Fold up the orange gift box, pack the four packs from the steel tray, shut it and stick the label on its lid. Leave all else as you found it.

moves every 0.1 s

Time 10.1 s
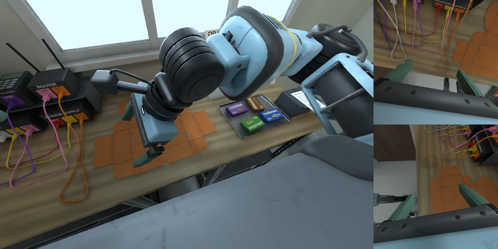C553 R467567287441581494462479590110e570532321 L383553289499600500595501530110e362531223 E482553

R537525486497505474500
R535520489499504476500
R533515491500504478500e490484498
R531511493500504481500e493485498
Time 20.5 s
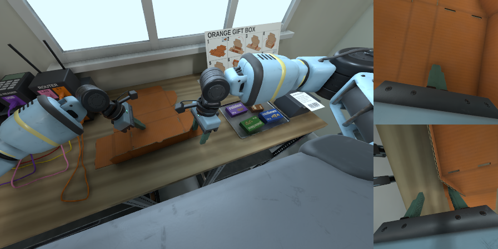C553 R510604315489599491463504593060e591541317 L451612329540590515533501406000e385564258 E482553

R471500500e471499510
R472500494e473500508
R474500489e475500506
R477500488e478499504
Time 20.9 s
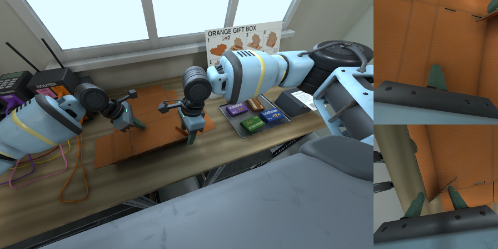C553 R497603313489599492463504593060e580539320 L451611329540590515533501406000e385563258 E482553

R486501491
hold
R500501500
hold
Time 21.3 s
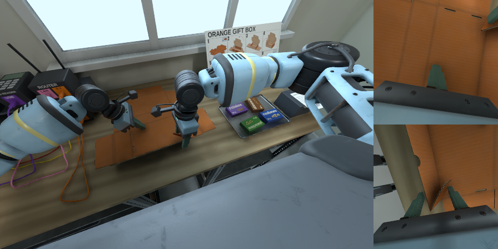C553 R493604311489599492463504593060e576540321 L451611329540590515533501406000e385563258 E482553

hold
R500500500500500500460
R500500500500500500460
R499500500500500500460
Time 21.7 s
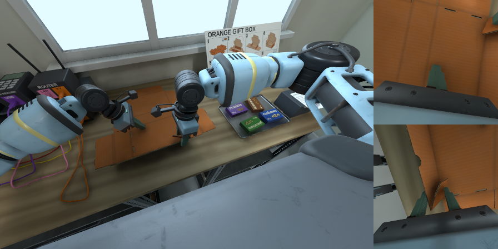C553 R494604311489599492463504593041e576540321 L451611329540590515533501406000e385563258 E482553

R499501501500500500490
R500502502500500500490
R500502501499500500490
R500500501500500500490
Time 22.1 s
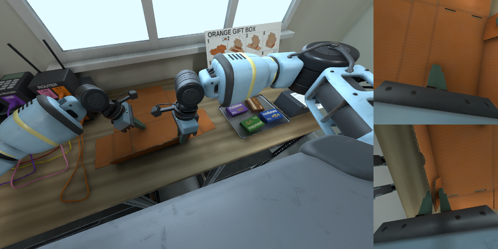C553 R493604312488599492463504593017e576540321 L451611329540590515533501406000e385563258 E482553

R500501500500499500492
hold
hold
hold
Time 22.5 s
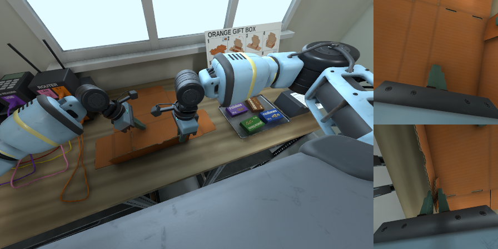C553 R493604312488599493463502593012e576540321 L451611329540590515533501405000e385563258 E482553

hold
R509501502498499499504
R517501507
R522500513
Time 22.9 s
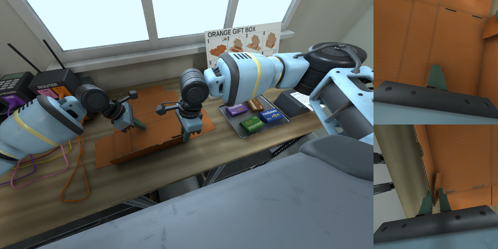C553 R497604313489599492463503593017e579540321 L451611329541590515533501405000e385563258 E482553

R523501516499501500500
R524501523500506499500
R523501530500513498500
R513502536500525497500e507496498
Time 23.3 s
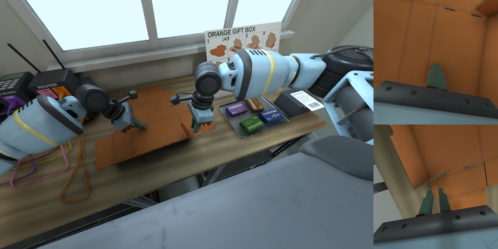C553 R507604324489599493477504597016e589541318 L451611329540590515533501406000e385563258 E482553

R503503539500536496500e494495502
R497503541500542495500e487497504
R496502541500543495500e483498505
R496503540500543495500e479500506
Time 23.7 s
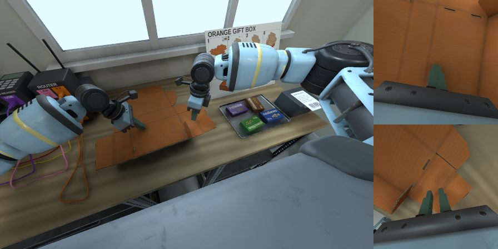C553 R507605341493600499538504593016e584539319 L451611329540590515533501405000e385563258 E482553

R496503540500542495500e476499506
R496503540500542495500
R497503539500541495500
R498507533501535496500
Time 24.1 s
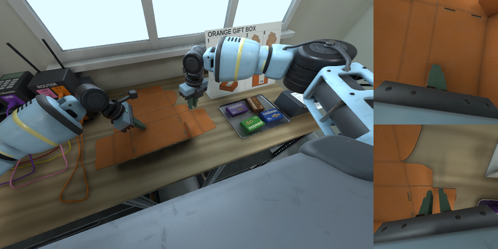C553 R506606358500600501585499553016e574539321 L451611329540590515533501406000e385563258 E482553

R499509527501527496500
R500513516500514498500
R500514508
R501513503
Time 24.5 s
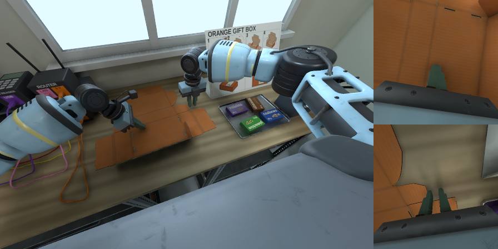C553 R506611364503600501593497537016e568542322 L451611329540590515533501405000e385563258 E482553

R500510501501500500500
R500507500
hold
hold
R494502498e494498501
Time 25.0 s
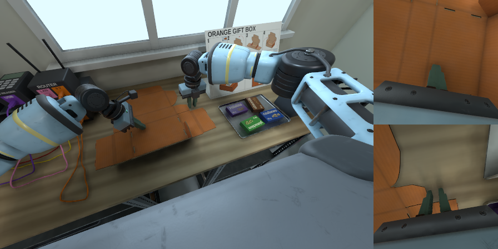C553 R506612364503600502593497537016e568544322 L451611329540590515533501406000e385563258 E482553

R489500496e491496501
R489500497
hold
hold
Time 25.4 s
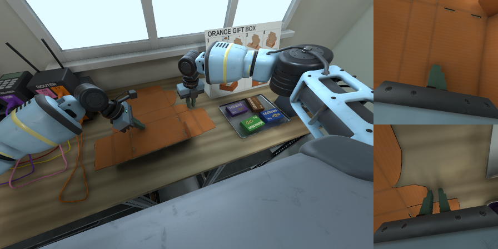C553 R504612363504600502593495536015e566542322 L451610328540590515533501406000e385563258 E482553

hold
R495498498
R495496498
R494492498
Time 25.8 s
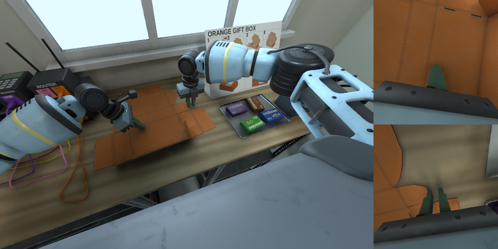C553 R504611363504600502593495536015e566542322 L451610328540590515533501406000e385563258 E482553

R493489497
R492486496
R490485496
R487484494
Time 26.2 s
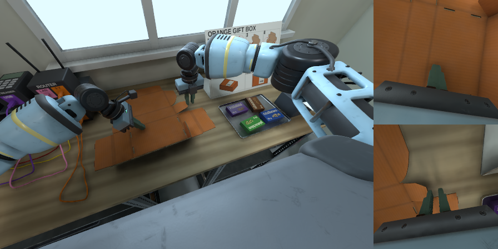C553 R503605363504600502593495536015e566539322 L451610328540591514533501406000e385563258 E482553

R484484493
R479485491
R476489490
R473494489
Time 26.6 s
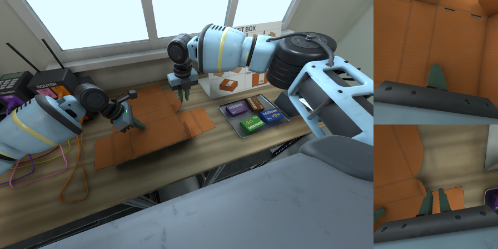C553 R495598360503600502593496537016e561536322 L451610329540590515533501406000e385563258 E482553

R474497490e480496499
R475499491e481496498
R476504492
R478510492
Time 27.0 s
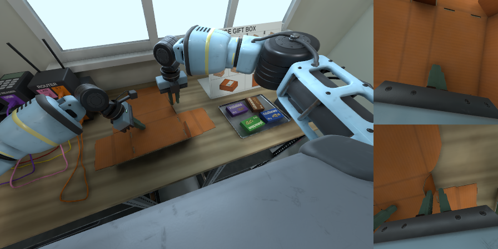C553 R484599355503600501593497537016e553536322 L451611329540590515533501406000e385563258 E482553

R480513493
R484516494
R488517496
R492517498499500500500
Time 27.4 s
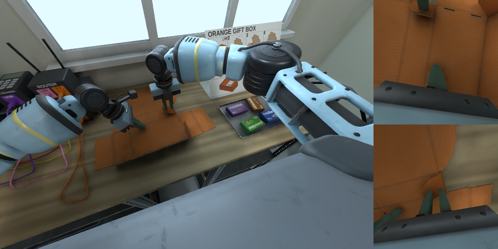C553 R479604353503600502593497537016e547540321 L451611329540590515533501406000e385563258 E482553

R495517499
R497514500
R499509500
R500505500
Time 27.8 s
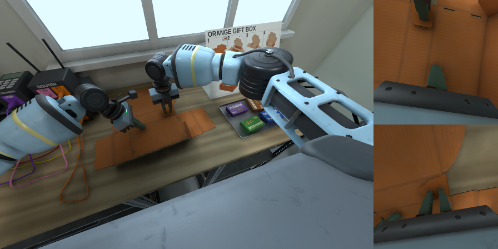C553 R477609353503600501593497537016e545543321 L451611329540590515533501406000e385563258 E482553

hold
hold
L500501501500500500500
hold
hold
hold
L500500500
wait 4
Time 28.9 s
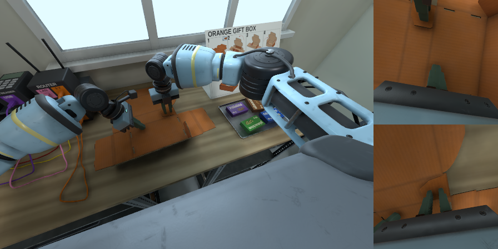C553 R477609352503600501593497537016e545543320 L451610328540590515533501406000e385563258 E482553

R507500503500500500540 L500501501500500500540
R512495504500500500540 L499499500500500500540
R511487500500500499536 L496492497499500500540
R507480491 L492484493499500500540
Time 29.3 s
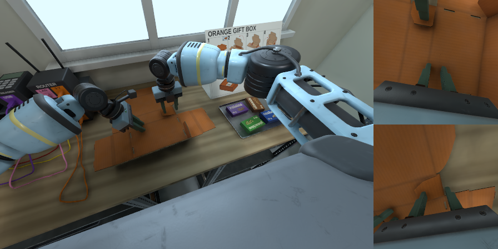C553 R480607353503600501593497537053e548541321 L450609328540590514533500406032e384562257 E482553

R506479478501498500500 L490476488500500500528
R507484470501493501500 L491469482500500500500
R505493472501480504500e521494502 L493465471499500501500
R501501477501466507500e522498501 L495466459497500502500
